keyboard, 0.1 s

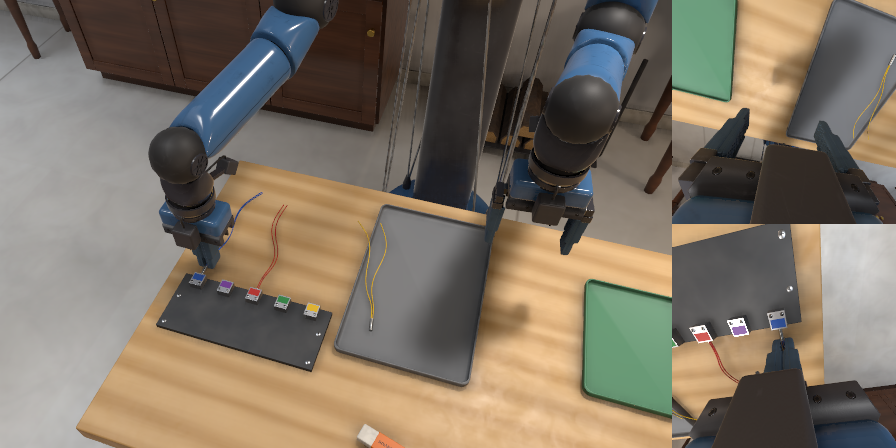R -210 720 537, 0 100 0, -95 0 30, 5. L 270 607 488, 0 100 0, -98 0 21, 94. Camera 743, 0 76 64, 100 0 0

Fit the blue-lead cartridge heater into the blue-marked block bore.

R> x4
